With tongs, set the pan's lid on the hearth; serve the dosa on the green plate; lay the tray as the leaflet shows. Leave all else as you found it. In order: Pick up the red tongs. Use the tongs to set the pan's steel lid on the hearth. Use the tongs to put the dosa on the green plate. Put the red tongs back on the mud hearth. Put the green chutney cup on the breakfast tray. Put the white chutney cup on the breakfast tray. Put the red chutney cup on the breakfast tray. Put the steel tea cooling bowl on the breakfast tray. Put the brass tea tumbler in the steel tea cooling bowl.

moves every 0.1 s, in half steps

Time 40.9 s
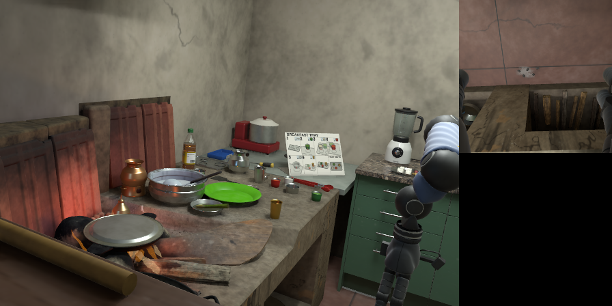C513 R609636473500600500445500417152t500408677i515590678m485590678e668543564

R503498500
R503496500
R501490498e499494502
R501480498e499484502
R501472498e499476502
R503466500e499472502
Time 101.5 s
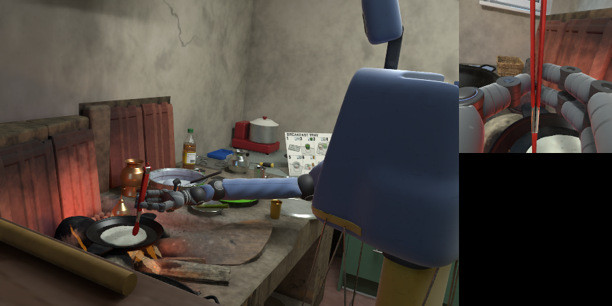C513 R431636604432492428428493569006t500486675i515513677m485514676e597635695

R494518501
hold
hold
hold
Rt500508497i500492497m500493498
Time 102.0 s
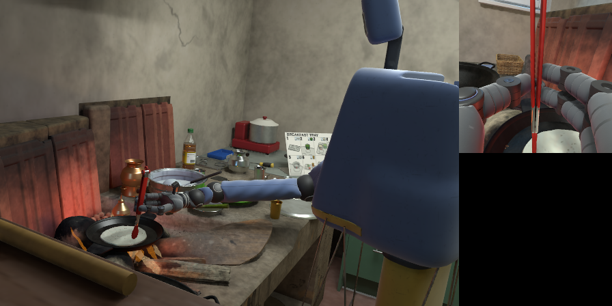C513 R431639605431492428428494569006t500486675i515513676m485514676e597635694

Rt500501500i500499500m500499500
Rt500499500i500501500m500501500
Rt500498500i500503500m500503500
Rt500498499
Rm500501499
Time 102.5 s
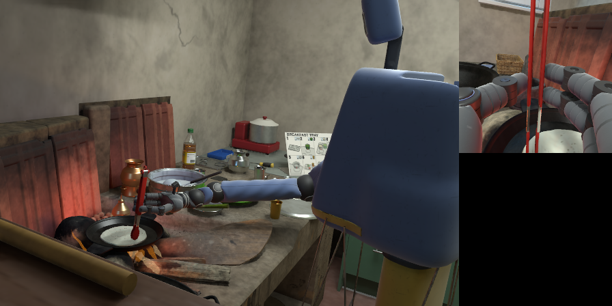C513 R430639605431492428428494569015t500481676i515518678m485519677e597635694

Ri500499499
hold
Rt500499499i500503499m500502500
Rt500497499i500504499m500504500
Rt500497500i500504500m500504501
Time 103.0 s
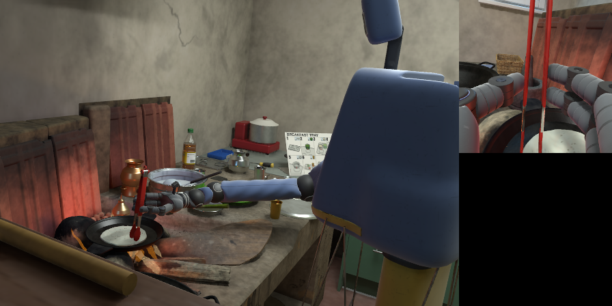C513 R430639605431492428428494569025t500476676i515523677m485524677e597635694

Rt500498500i500502500m500503500
Rt500495500i500506500m500506500
Rt500495500i500506500m500506500
Rt500496500
hold
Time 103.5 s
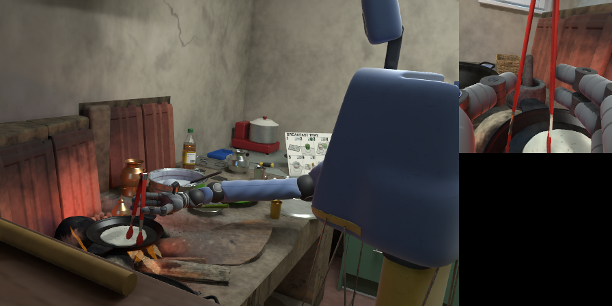C513 R430638604431492428428494569043t500467676i515531678m485533678e597635694

R500502497t500504499i500497499m500496499
R500508497t500508498i500494499m500493499
R500514497t500509498i500493499m500492499
R501516498500500500500
R501514498
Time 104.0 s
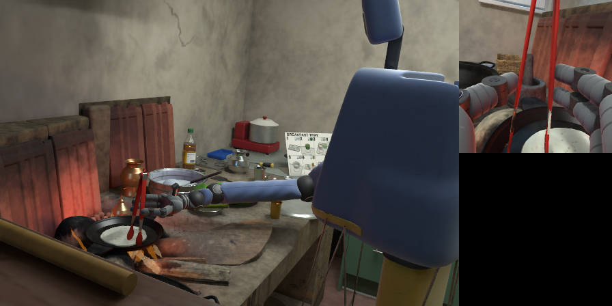C513 R430640604432492428428494569037t500470676i515529677m485530678e597636694

Rt500507499i500495499
Ri500495499m500495499
hold
hold
Rt500511497i500491498m500491498
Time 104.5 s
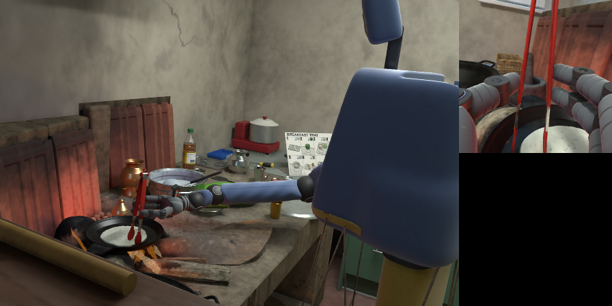C513 R430641604432492428428494569034t500472676i515527677m485529678e597636693

Rt500519494i500485496m500485496
R498502499t500521492i500483495m500483495
Rt500519493i500483495m500483495
R501502498t500515495i500485496m500485496
Re498496503
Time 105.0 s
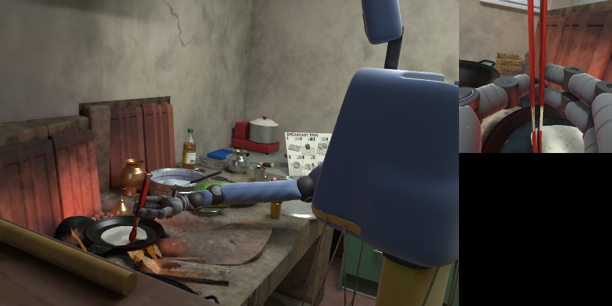C513 R430642605432492428428494569010t500485673i515516675m485518676e597636693

Rt500514495i500487496m500486496
R500502497t500516494i500487496m500485495
R500504497i500486495
hold
Rt500518492i500485494m500484494
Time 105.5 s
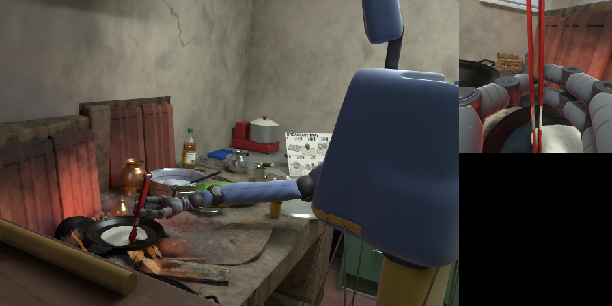C513 R430642605432491428428493569009t500484674i515515676m485517677e597636694

hold
hold
hold
hold
hold
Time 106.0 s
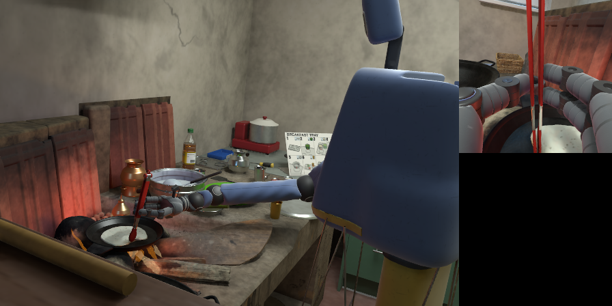C513 R430642605432491428428493569009t500485674i515515676m485517677e597636694

R500498497
R498488499500500497500
R496472502498500496500
R495452504497500498500
R490440507497500498500t500515494i500487495m500487495e487480515
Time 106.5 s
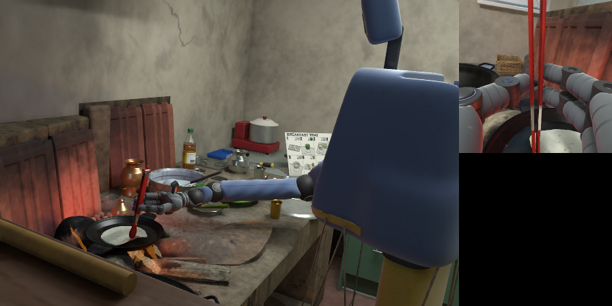C513 R430637605431492428428496569009t500485674i515515676m485517677e596635694

R481434516497500498500t500511496i500490497m500490497
R473430525497500498500t500513495i500489496m500488496
R466428527498500496500t500516493i500487495m500487495
R465424529t500519492i500485494m500485494
R463418530498500499500e464456519
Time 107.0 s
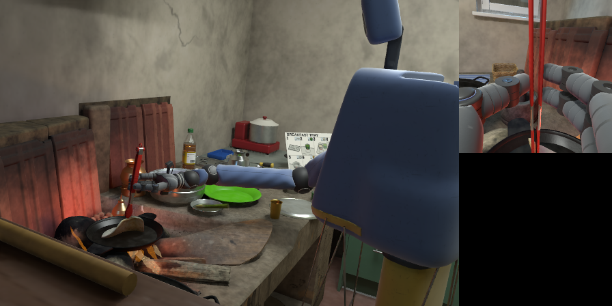C513 R422619612431492428428499569009t500484675i515515677m485517677e590627699

R469416527i500484494m500484494e466454520
R473406525498500499500e467454518
R476400520e470454518
R481394513e470454518
R486402510e474458516
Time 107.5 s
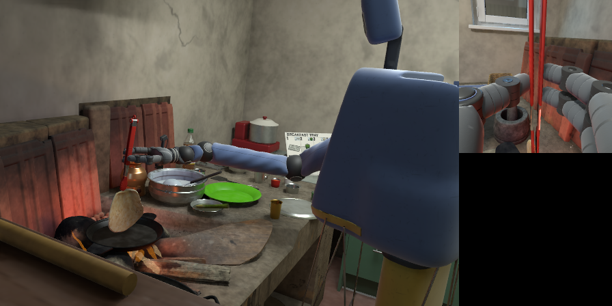C513 R415594619431492428428501569009t500485675i515515677m485516677e582615704

R491422506
R493452503
R497476500
R500494497
hold
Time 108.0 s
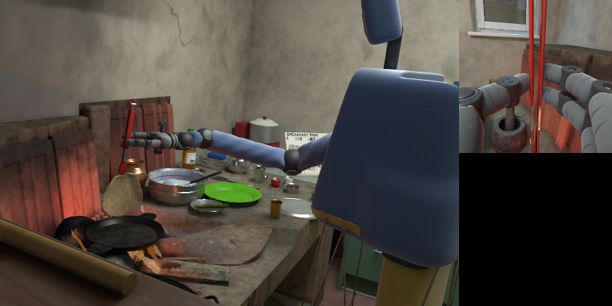C513 R414583621431492428428501569009t500485675i515515677m485516677e579610706

hold
hold
hold
hold
hold
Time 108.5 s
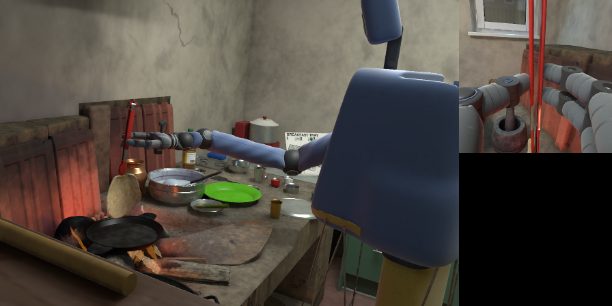C513 R414583620431492428428501569009t500485675i515515677m485516677e579610706

hold
hold
hold
hold
Ri500483493
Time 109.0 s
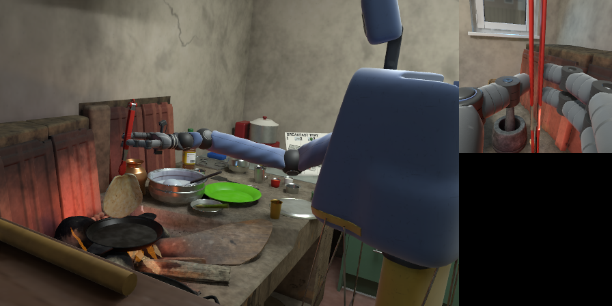C513 R414583620431492428428501569009t500485675i515515677m485516677e579610706

hold
hold
hold
hold
hold
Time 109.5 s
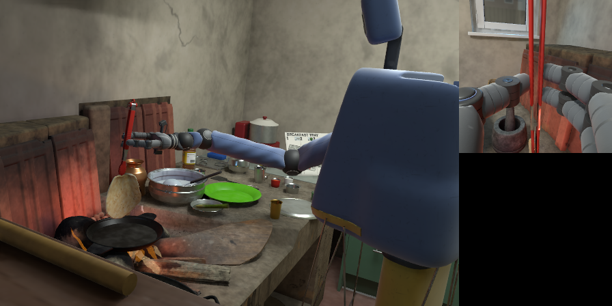C513 R414583620431492428428501569009t500484675i515515677m485516677e579610706

hold
hold
hold
hold
R519496511
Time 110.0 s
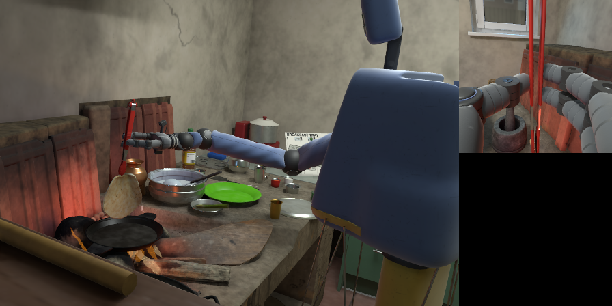C513 R414583620431492428428501569009t500484675i515515677m485516677e579610706

R542494527501500498500
R568494546e561502549
R585492556502500497500
R592492564
R593490562504498498500
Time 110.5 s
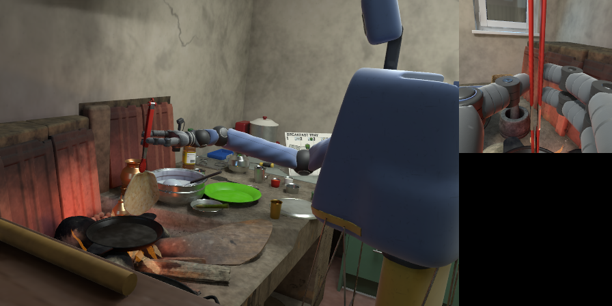C513 R432582633430494429428501570009t500484675i515515677m485516677e597612717

R592492561e589492554
R592492564502498497500e592488554
R592492564e594488548
R592492564501498498500
R592492564504498498500
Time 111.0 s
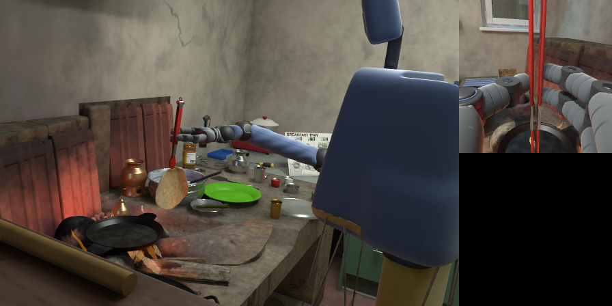C513 R457581650430497429429502570009t500484675i515515677m485516677e622610730

R592492564
R592492564502498497500e598476538
R591492565e599470537
R586492569501498498500
R581494573501498498500
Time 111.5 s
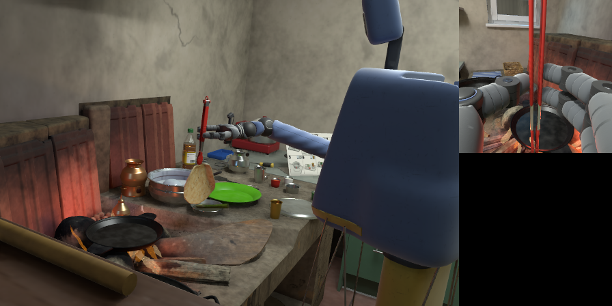C513 R481580668430500429429502570009t500484675i515515677m485516677e649604739

R575496578502498497500
R569496582
R563496587503498500500e576462518
R558498591503500500500e570458516
R552500596502500497500e562460513
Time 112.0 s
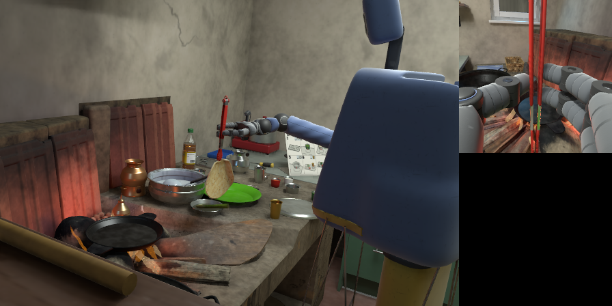C513 R500580691430503429429502570009t500484675i515515677m485516677e671596743

R548500598e553464511
R543502602501500498500e545466510
R539502604503502500500e537464510
R538502606
R539504604502502497500
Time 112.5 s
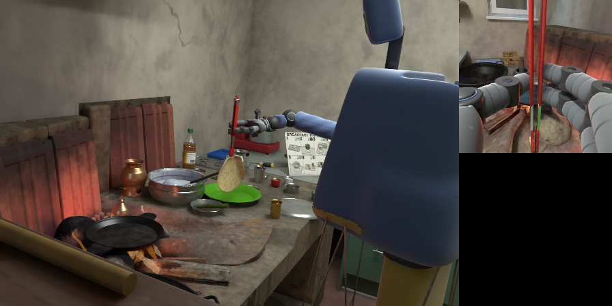C513 R511581715429505429429502571009t500484675i515515677m485516677e682586745

R539502604
R539500604
R538502606501502498500e507460515
R536502604504502498500e504452515
R533504602
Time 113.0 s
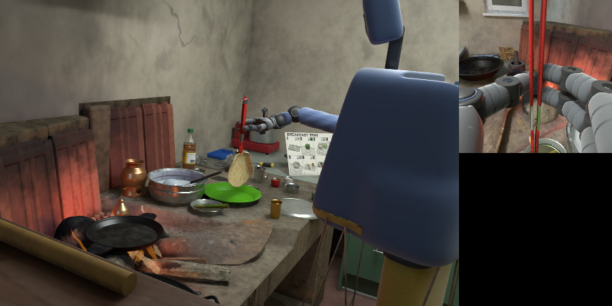C513 R522583747428507431431502572009t500484675i515515677m485516677e687577748

R525504599504502498500
R508508592
R492510583
R475516576
R462518571
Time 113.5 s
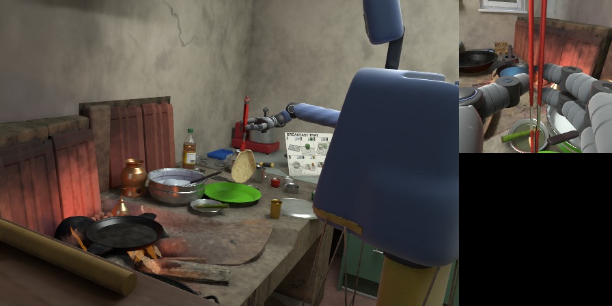C513 R524586771428508431431502572009t500484675i515515677m485516677e676567752

R449522564
R440522560503502500500
R435522559
R439526555e371458501
R452534539504500501500e395474496
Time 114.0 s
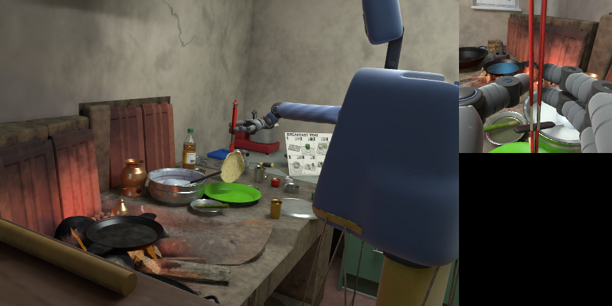C513 R510594789428508431431501573009t500484675i515515677m485516677e648557755

R472544522e425498491
R493554503504502501500e459520493
R507560487505502503500
R520562472505502503500
R530560462505502503500
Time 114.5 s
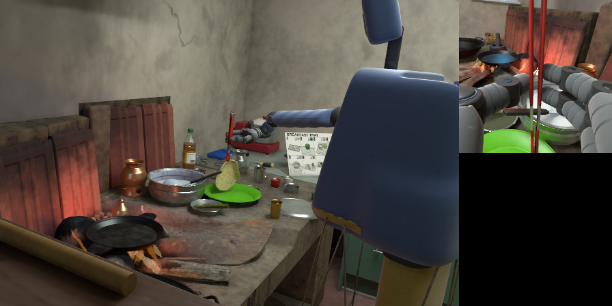C513 R509609790428509432431497573009t500484675i515515677m485516677e643562754

R537554458507502505500
R539554456507500505500
R539554456505500506500
R538554454507500507500
R543552454507500507500
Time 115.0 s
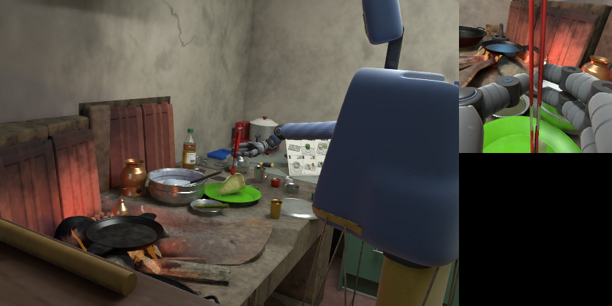C513 R518624780427510433432489573009t500484675i515515677m485516677e660574752

R543548454507500507500
R541548456509500509500
R539546456509498509500
R537546458507498507500
R535544461507500507500i500482492m500485494
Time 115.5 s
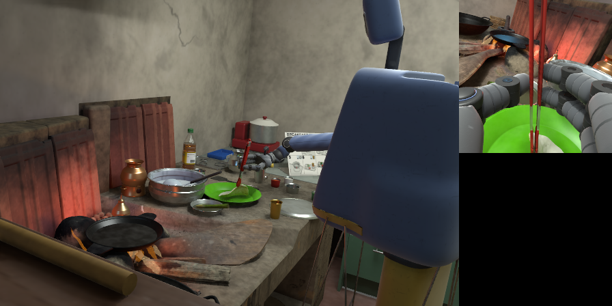C513 R529638769426509433433479571009t500484675i515515677m485516677e674583748

R532542466505500506500e531516491
R528540468507500505500e522512494
R523540475507500505500e511516491
R518538478504500505500e503518492
R512530484502500504500e498514496
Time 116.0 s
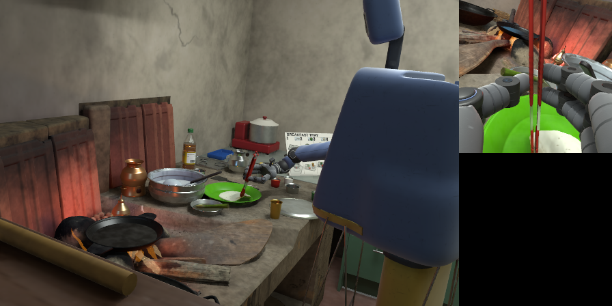C513 R535650762426509434434472570009t500484675i515515677m485516677e681587745

R508518489e497510498
R506508492e496506499
R502502494e493504500
Re490502500
hold
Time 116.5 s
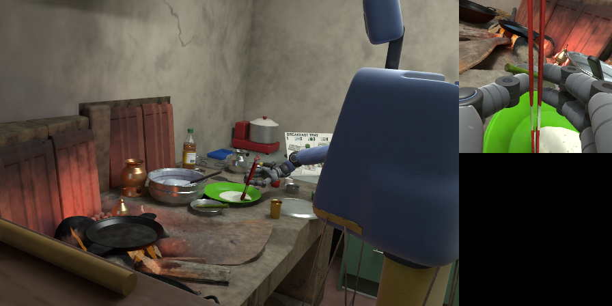C513 R536653761426509434435471570009t500484675i515514677m485516677e682589745

Rt500514494i500487495m500489496
Rt500505498i500495498m500496498
Rt500499500i500501500m500501500
Rt500499500i500501500m500501500
hold
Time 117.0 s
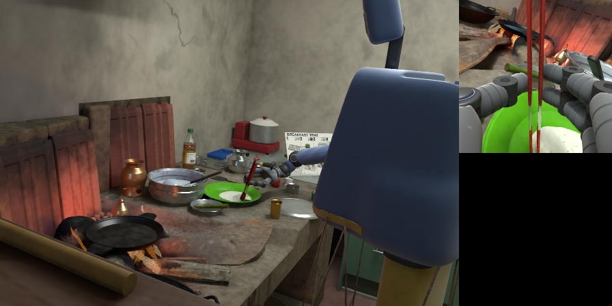C513 R536653761426509434434471570015t500480676i515517677m485518678e682588745

Rt500501499i500500499m500500499
R502494497i500500499m500500499
R506486492
R510476485
R512466484t500504498m500497499
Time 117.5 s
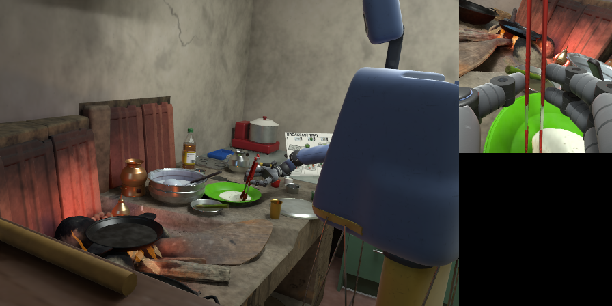C513 R537651759426509434434472570020t500478677i515519677m485521677e685588744

R511458488i500497499
R509460491t500505498m500496499
R505468493t500505498
R502480494t500501500i500500501m500499500
Rt500504499i500498500m500498500
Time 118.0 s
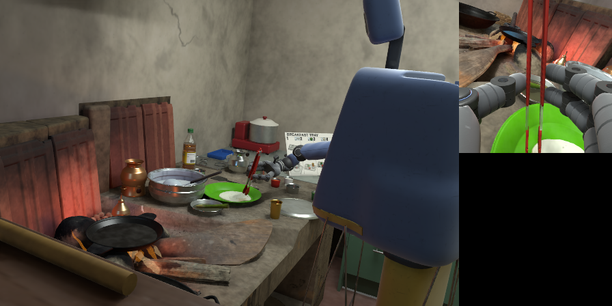C513 R539643758425509434435471570019t500479676i515519677m485521677e690586744

Rt500506498i500496499m500496499
Rt500506498
hold
Rt500503499i500497499m500498499
R501494498t500502500i500499500m500499500
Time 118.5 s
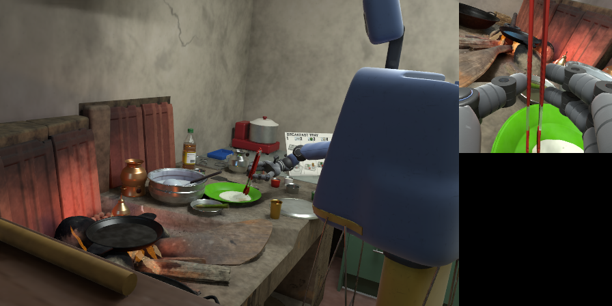C513 R539643758426509434434471570017t500480676i515519677m485520677e690586744

Rt500501500
Rt500501500m500499500
Rt500501500i500499500m500499500
Rm500499500
Ri500499500m500500499
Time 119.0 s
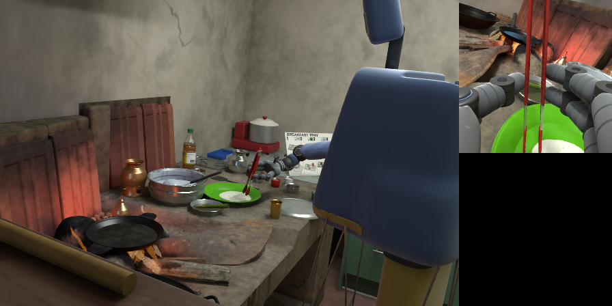C513 R539643758426509434434472570021t500477677i515520678m485522678e690586744

Rt500507497i500495498m500496498
Rt500515494i500489496m500489496
Rt500523490i500483493m500482494
Rt500521490i500483493m500483494
Rt500517493i500485494m500486495
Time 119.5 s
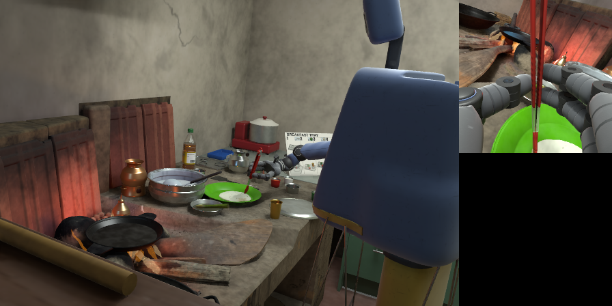C513 R539643758426509434434472570006t500486674i515514676m485515676e690586744

hold
hold
R504492498509498504500
R507488500517496507500
R512484501525494513500
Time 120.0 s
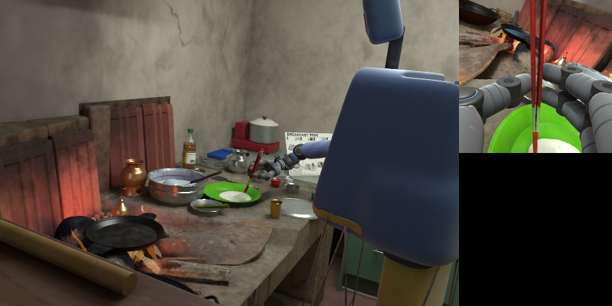C513 R540642758426511433434466567006t500486674i515514676m485515676e690583745

R513482502530490517500
R517480504534490517500
R517478504536490516500
R518480503534490517500
R515480503534490517500
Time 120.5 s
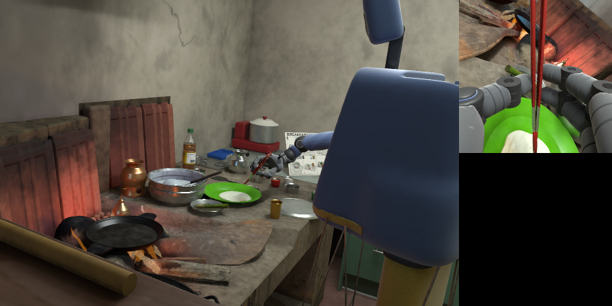C513 R544638760430520432437438547006t500486674i515514676m485515676e692572748

R517482504534490517500
R517482504534488517500
R515486503533488516500
R515486503533486516500
R518488503533486516500
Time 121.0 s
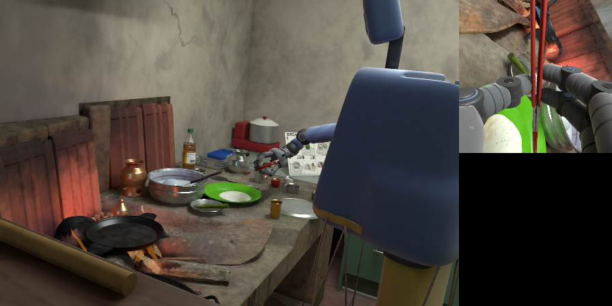C513 R549635761433530432445419519006t500486674i515514676m485515676e694561750

R518486503533486516500
R516488502533484516500
R513490502533484516500e491458509
R515492503533484516500
R517492504533482516500
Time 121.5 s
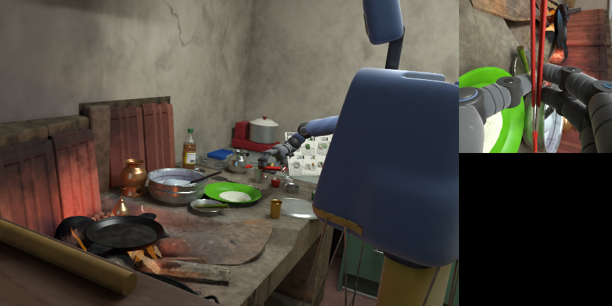C513 R553634763436540434458410486006t500486674i515514676m485515676e695551752

R517492504531482515500
R515494503531482515500
R515496503531480515500
R514494500531480515500
R514496500531480512500
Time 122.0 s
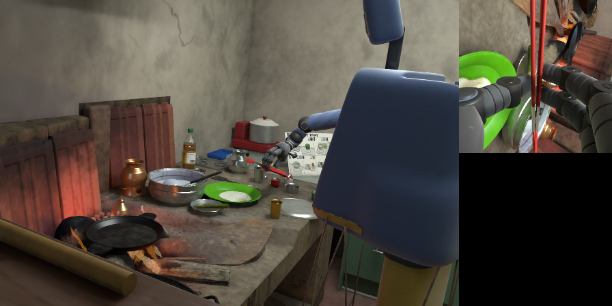C513 R557634764441550436476414455006t500486674i515514676m485515676e695542752

R517496504531478512500
R515496503530476514500
R515498503530478514500
R515498503528478513500
R516498502528476513500
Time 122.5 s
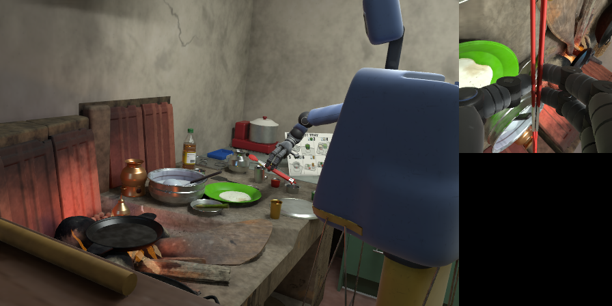C513 R562634766447560440498428430006t500486674i515514676m485515676e694535753

R514498500528474513500
R513498502528474513500e483468503
R515500503528474513500
R515500503526474511500
R516500502526474511500
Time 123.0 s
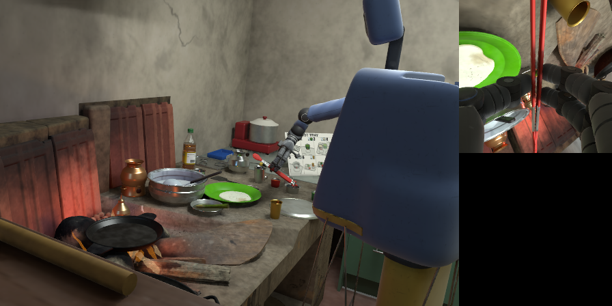C513 R565635767452567444521447418006t500486674i515514676m485515676e693528753

R513500502527472510500
R516502502526472509500e490494503
R513500502525472510500
R516502502525472510500
R513500502525470510500e492500501
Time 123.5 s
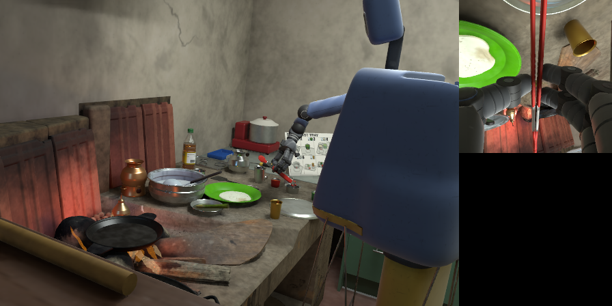C513 R570637769459576450549473417006t500486674i515514676m485515676e692524753

R513502502524470507500e490502503
R516504502523470506500t500517492i500484494m500486495
R514504500521468508500
R513502502521468508500e493504503
R515502503523468506500e496508502
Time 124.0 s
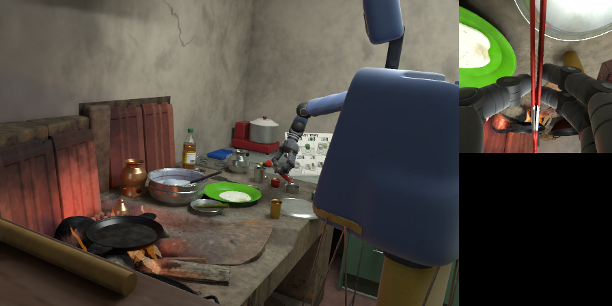C513 R574639770466583456572493431006t500486675i515513676m485514676e692523753

R518504503523468506500e494498501
R513504502521468508500e487490501
R514504500520466507500e489504502
R514504500519466504500e490508503
R516506502519466504500
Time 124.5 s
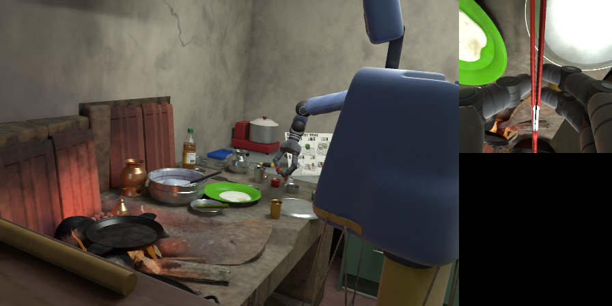C513 R578641772473589463590509457006t500486675i515513676m485514676e692523753

R513504502519466504500
R513504502519466504500
R513504502518466503500e493506503
R514504500518464503500e496512502
R516506502516464502500
